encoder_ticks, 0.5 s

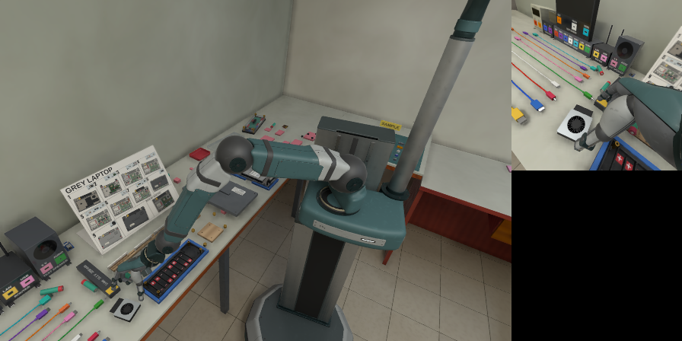R joints 59 69 83 -15 38, 435 -566 864, 42 2 -91, 3 -100 0, 61, tips 15 -5 124, 15 99 125, 6 44 75. Torso joints 771. Base. Camera 798 -46 1737, -77 -25 -58, -34 94 5
2721,2831,2992,1876,2477,61,15,-5,124,15,99,125,6,44,75,771,0,0,2048

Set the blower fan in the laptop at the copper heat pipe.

2700,2911,2903,1882,2475,61,15,-5,124,15,99,125,6,44,75,771,0,0,2048
